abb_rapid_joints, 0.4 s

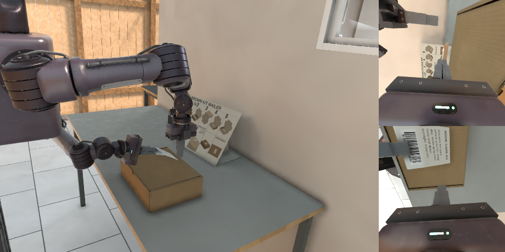R joints 100 15 -115 78 -70 14 63, 541 -73 997, 0 0 -100, 100 0 0, 0. L joints 11 18 -77 104 75 -28 -85, 474 20 982, 97 0 -25, -25 0 -97, 0. Torso joints 829. Base. Camera 47 -879 1461, 52 78 -34, 85 -53 6
T_ROB_R: MoveAbsJ [99.6,14.8,-114.8,77.5,-70.1,13.8,63.0], vmax, fine, tool0;
T_ROB_R: g_MoveTo 0.0;
T_ROB_L: MoveAbsJ [10.6,18.3,-77.4,104.1,75.5,-27.6,-84.9], vmax, fine, tool0;
T_ROB_L: g_MoveTo 0.1;
Set_torso [828.9];
Set_base [0.0,0.0,0.0];

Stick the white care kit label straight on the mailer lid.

T_ROB_R: MoveAbsJ [97.0,5.6,-115.1,67.8,-69.7,15.4,63.3], vmax, fine, tool0;
T_ROB_L: MoveAbsJ [7.2,17.3,-73.9,102.0,71.8,-24.4,-83.5], vmax, fine, tool0;
T_ROB_L: g_MoveTo 0.0;
